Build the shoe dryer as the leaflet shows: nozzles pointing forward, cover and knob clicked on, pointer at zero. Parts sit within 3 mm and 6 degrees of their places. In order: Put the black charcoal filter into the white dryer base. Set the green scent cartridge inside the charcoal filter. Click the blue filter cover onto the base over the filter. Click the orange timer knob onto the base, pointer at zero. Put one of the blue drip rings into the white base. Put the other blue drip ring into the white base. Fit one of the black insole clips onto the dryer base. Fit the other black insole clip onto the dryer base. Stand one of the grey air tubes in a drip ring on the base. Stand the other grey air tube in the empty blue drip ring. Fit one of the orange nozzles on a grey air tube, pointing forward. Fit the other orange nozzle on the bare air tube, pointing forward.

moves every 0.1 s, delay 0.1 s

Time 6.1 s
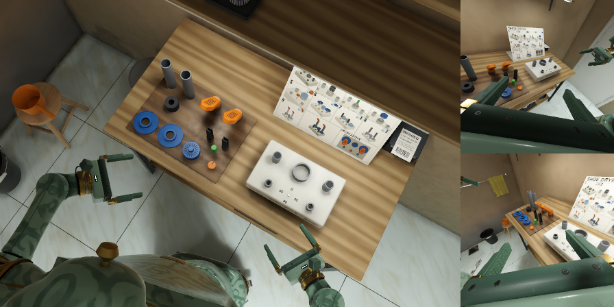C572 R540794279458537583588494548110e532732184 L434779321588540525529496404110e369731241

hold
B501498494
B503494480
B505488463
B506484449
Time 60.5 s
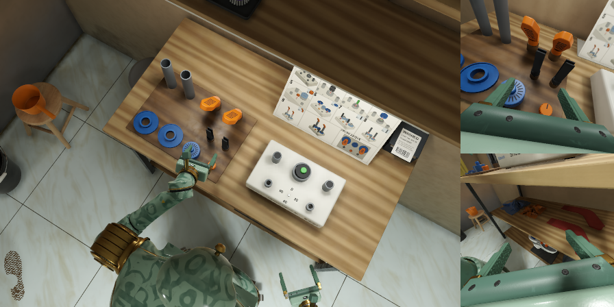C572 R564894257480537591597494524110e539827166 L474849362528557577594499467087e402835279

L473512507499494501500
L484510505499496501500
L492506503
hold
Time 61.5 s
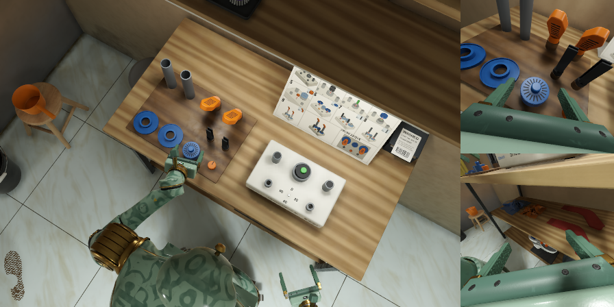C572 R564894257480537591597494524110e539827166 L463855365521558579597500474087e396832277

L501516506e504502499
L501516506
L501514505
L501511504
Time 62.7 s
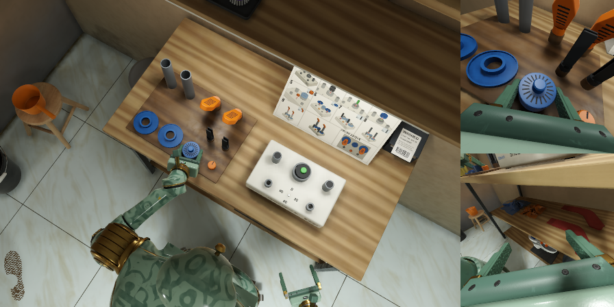C572 R564894257480537591597494524110e539827166 L464865368521558579597500474067e397833278

L500500500500500500490
L500500500500500500490
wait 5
L501489499500501500500
L504477497500502500500
L512466494500503500500
L521461491500505500500
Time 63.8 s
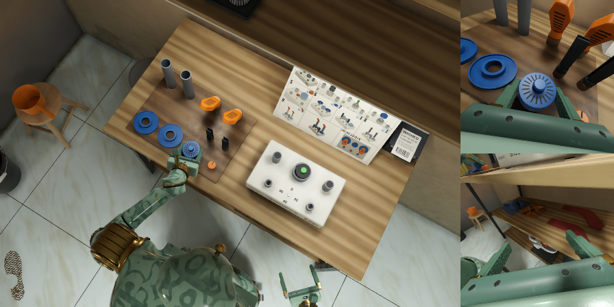C572 R564894257480537591597494524110e539827166 L465860368522558579596500473067e397832279

L531461488500507500500e518506508
L537464485500508500500
L543467484500509500500
L546471484500510500500
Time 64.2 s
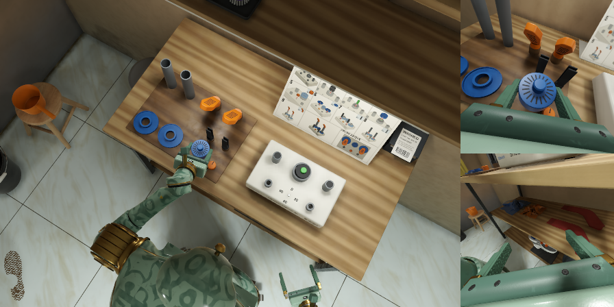C572 R564894257480537591597494524110e539827166 L477844363529558576593500464067e404834282

L548475485500510500500e537505511
L549479486500510499500e540504510
L552482488500511499500e539501512
L553485490500511500500
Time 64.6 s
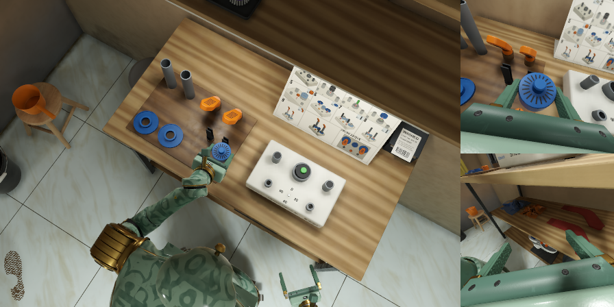C572 R564894257480537591597494524110e539827166 L497833356540558571587500451067e420837287

L554488492500511500500
L554491492500511499500
L555495493500511499500
L555498494500511499500e532490514
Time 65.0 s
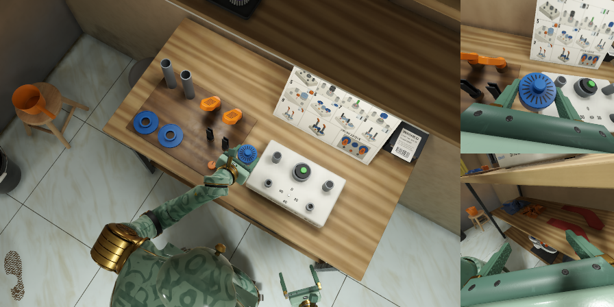C572 R564894257480537591597494524110e539827166 L521828352551557564578500438067e436835294

L555502493500511500500e532489511
L555504491500510500500
L554506490500509499500
L552509489499509499500
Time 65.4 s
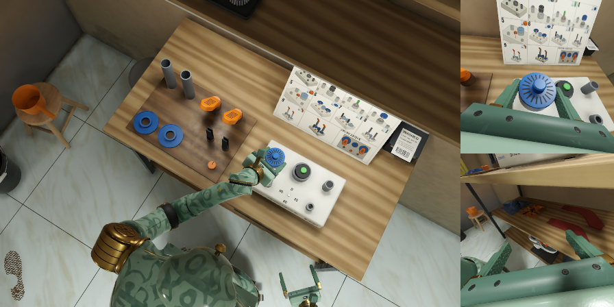C572 R564894257480537591597494524110e539827166 L545828349560558555568501426067e450830299

L546511489499507499500
L539513490500505499500
L527513492500504499500
L515512495e508497497
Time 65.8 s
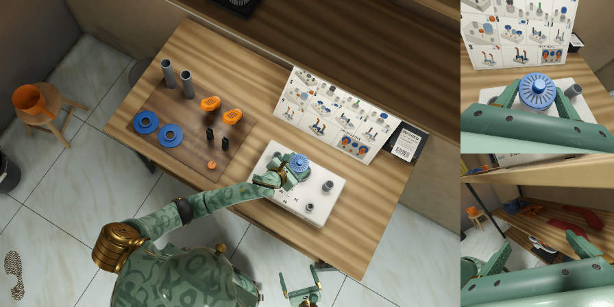C572 R564894257480537591597494524110e539827166 L565832344566557549560500420067e461823302

L506508498500501500500
L502504499
hold
hold
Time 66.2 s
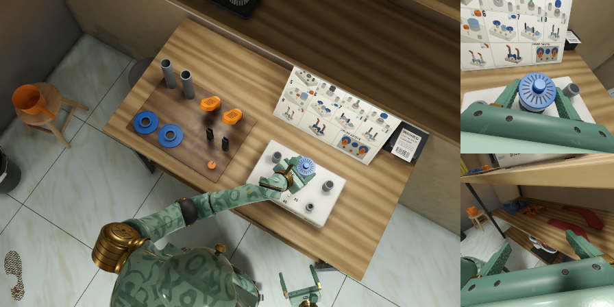C572 R564894257480537591597494524110e539827166 L569836342567557547558500418067e464822301

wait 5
L499501500
L498503499
L498504499
L499504499
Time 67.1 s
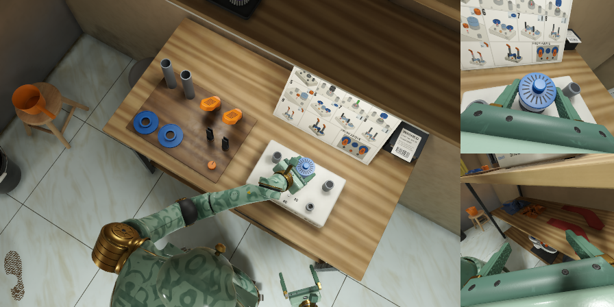C572 R564894257480537591597494524110e539827166 L569836342567557547558500418067e463823301

L499505499
L499506499
L499506500
L500505500
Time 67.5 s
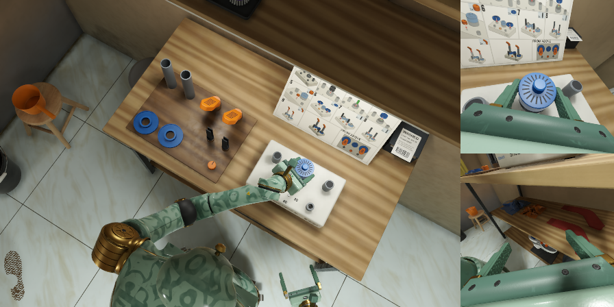C572 R564894257480537591597494524110e539827166 L569839342567557547558500418067e462823301

L500505500
L500505499
L499506499
L499508500
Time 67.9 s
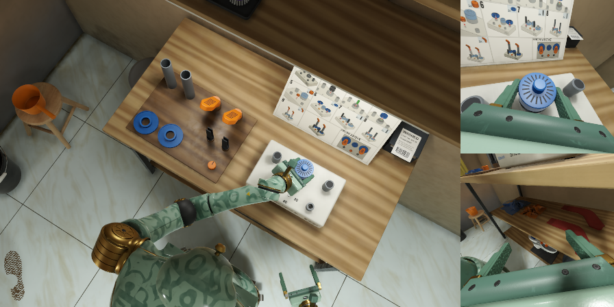C572 R564894257480537591597494524110e539827166 L569840342567557548558500418067e462823301

L499510500
L499513500
L499515500
L499517500
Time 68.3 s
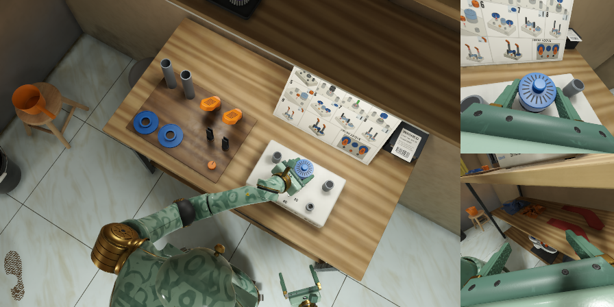C572 R564894257480537591597494524110e539827166 L569841342569555547558498418067e461824301

L501508501500500501500
L500509500
L500511500
L500513500
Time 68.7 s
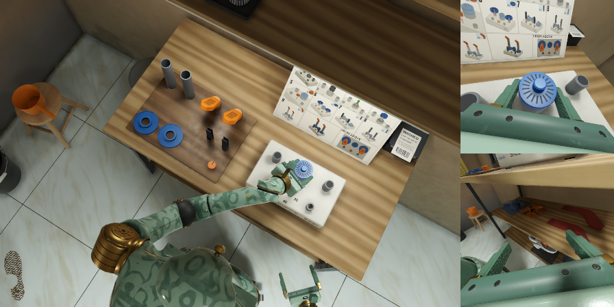C572 R564894257480537591597494524110e539827166 L569844342567556548558500418067e461824301

hold
L500511500
L500508500
L500506500
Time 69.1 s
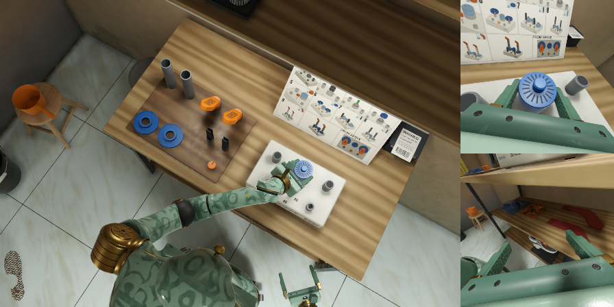C572 R564894257480537591597494524110e539827166 L569844342568555548558500418067e461824301

L500503500
L500502500
hold
hold
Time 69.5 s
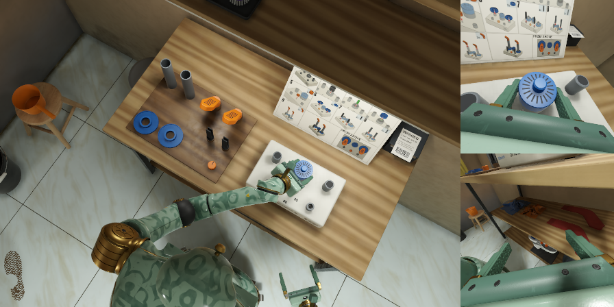C572 R564894257480537591597494524110e539827166 L569844342568556548558500418067e461824301

L500500500
L500498500
hold
hold
L500497500500500500517
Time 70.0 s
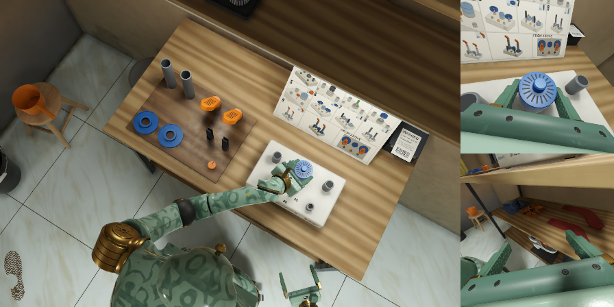C572 R564894257480537591597494524110e539827166 L569844342567557547558500418067e461824301

hold
hold
hold
L499499500
L496491498
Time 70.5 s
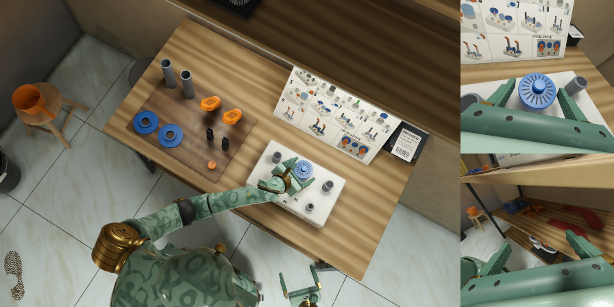C572 R564894257480537591597494524110e539827166 L569843342567557547558500418084e461824301

L490482496e496504496
L477478495e487509494
L465480496500500501496
L454487499
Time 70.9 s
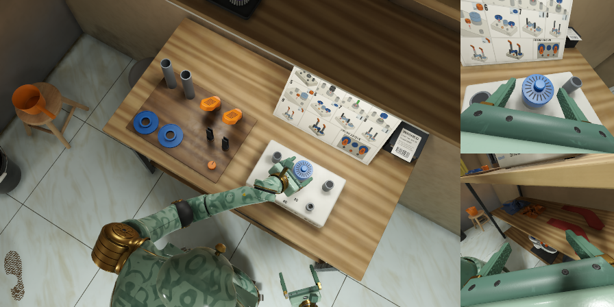C572 R564894257480537591597494524110e539827166 L564837340567557547558500418084e458826300

L449496503499499501494
L447503505
L448507505500499501494e454511496
L448509506500499501500e452508495
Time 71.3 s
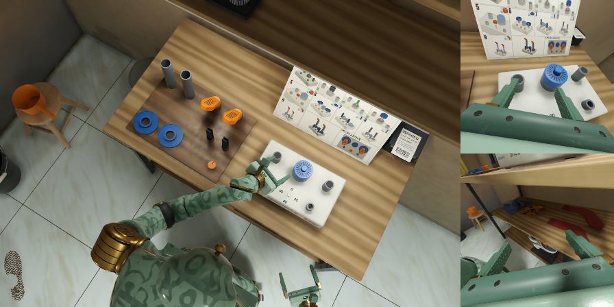C572 R564894257480537591597494524110e539827166 L543834341566558547558499419074e442831300

L448511506499499501495e450504497
L448512507e448500498
L449513507500499501495
L449514507
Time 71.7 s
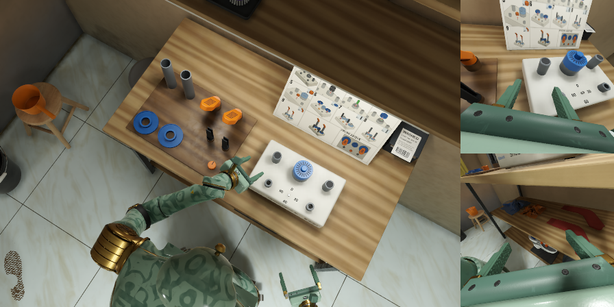C572 R564894257480537591597494524110e539827166 L521839344565559548559499419063e421833298

L450515507
L449516507499499501500e447483493
L451516507e451481491
L457516506
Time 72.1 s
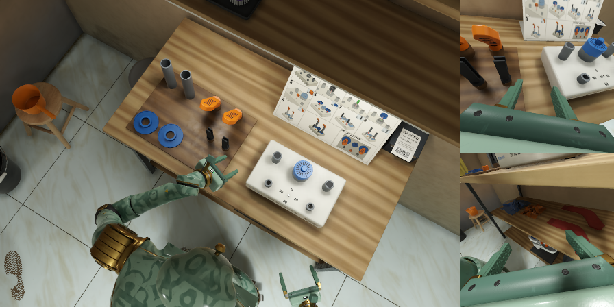C572 R564894257480537591597494524110e539827166 L499845348564560548560500420058e398828297

L464516506
L475515506
L485513505
L493508503
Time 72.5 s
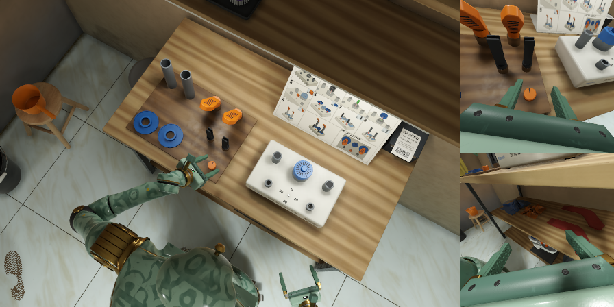C572 R564894257480537591597494524110e539827166 L483853351564560548561500421058e382819295

L497504501
hold
hold
hold
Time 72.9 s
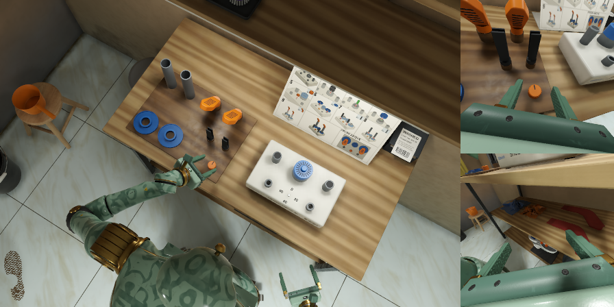C572 R564894257480537591597494524110e539827166 L482854351564560548561500421058e381819294

L500499500
hold
L500499500
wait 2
L502507501500499500500
L504514502
L505517503
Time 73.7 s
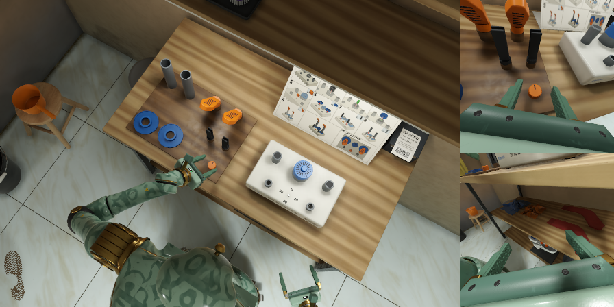C572 R564894257480537591597494524110e539827166 L483856351563560549561500421058e382819294

L505517503e509509496
L504515503
L503511503
L501506502
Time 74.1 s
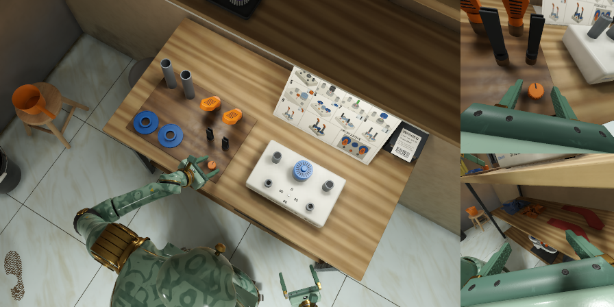C572 R564894257480537591597494524110e539827166 L485863353563560549561500421058e386823293

L501503501500500500460
L501501500500500500460
L500501500500500500460
L500501500500500500490
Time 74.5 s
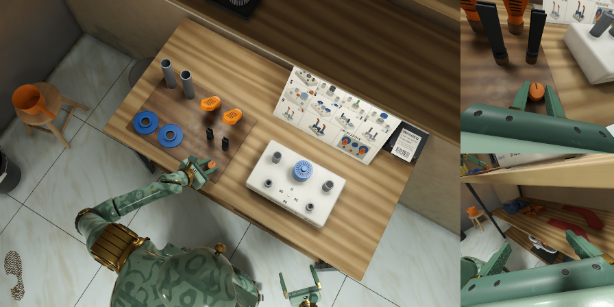C572 R564894257480537591597494524110e539827166 L485864353563560549561500421031e386823293

L499501500500500501490
L500501500500500501490
hold
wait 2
L504491497
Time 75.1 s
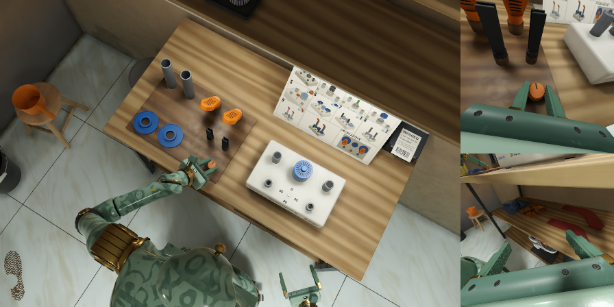C572 R564894257480537591597494524110e539827166 L485864353563560549561500421031e386823293

L510482494
L522476489
L533474483e529517494
L540473481500499499500
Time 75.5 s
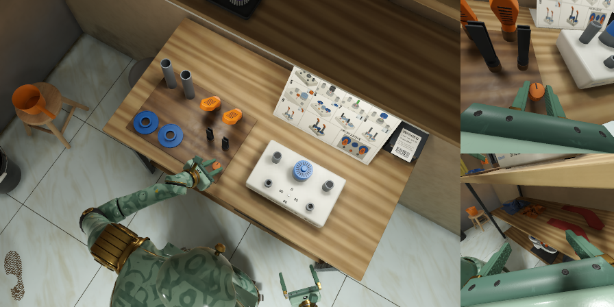C572 R564894257480537591597494524110e539827166 L492857350563561549561500421031e389825294

L544475480
L546478480
L547478480e554516492
L547480481500499500500
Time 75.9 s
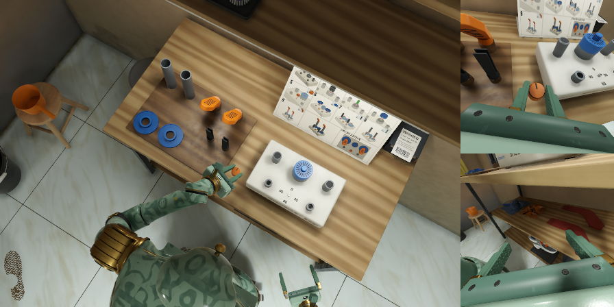C572 R564894257480537591597494524110e539827166 L511846341563560550562500422031e408833291

L548482482
L549485483
L550488483e552499492
L550495481500499499500
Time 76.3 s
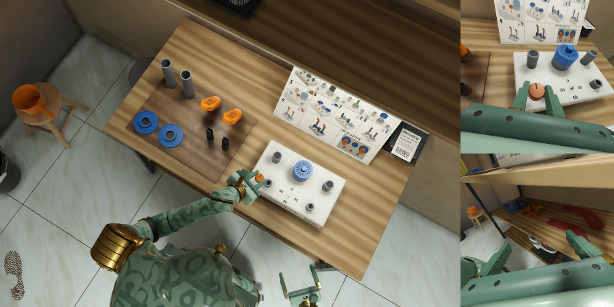C572 R564894257480537591597494524110e539827166 L534839333562560550563500422031e437837287

L549500478
L542506478
L534511479e523494498
L522515485e511495505
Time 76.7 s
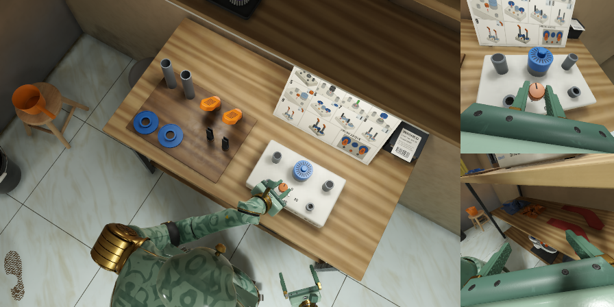C572 R564894257480537591597494524110e539827166 L551840324562560551564500423031e450835284

L512514492e504497506
L504510497e500499503
L501505498e500500501
hold
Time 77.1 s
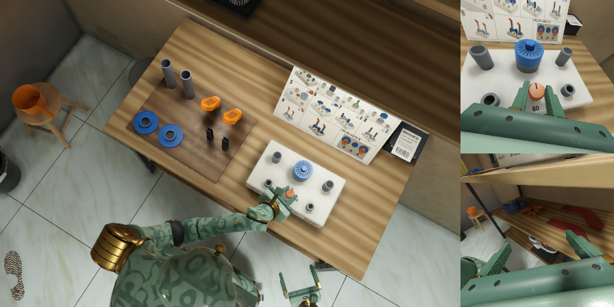C572 R564894257480537591597494524110e539827166 L556845321562560551563500423031e453833285

hold
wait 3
L499501500
hold
hold
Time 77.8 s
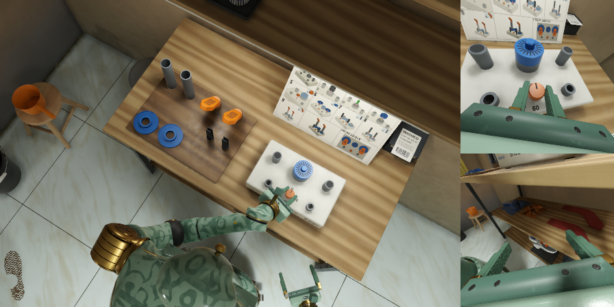C572 R564894257480537591597494524110e539827166 L556845321562560551563499423031e453833285

hold
L500501500
L500503501500499501500
L500504501
L500505501
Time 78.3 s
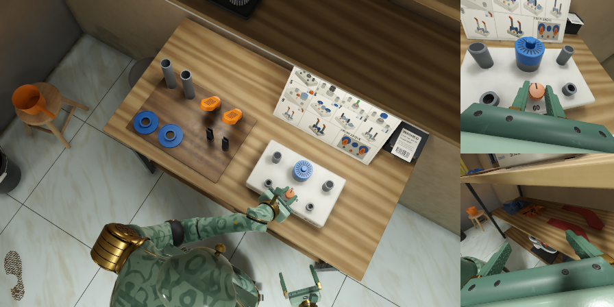C572 R564894257480537591597494524110e539827166 L556846321561560551564500423031e453833285

L500506500
L499505500
L499505499
L500506500
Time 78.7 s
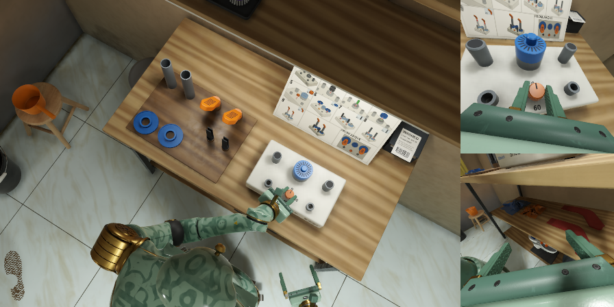C572 R564894257480537591597494524110e539827166 L556848321561560551564500423031e452833285

L500506500
L500505500
L500507500
L500510500
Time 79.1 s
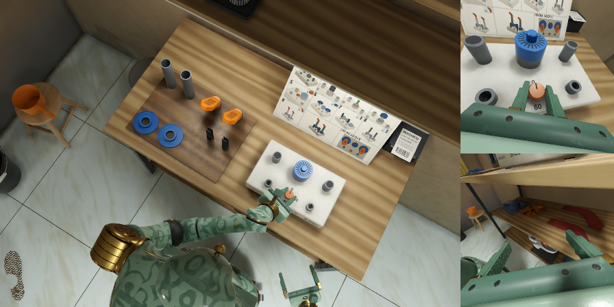C572 R564894257480537591597494524110e539827166 L556850321562559552564500423031e452833285

L500512500
L500514500
hold
L500511500
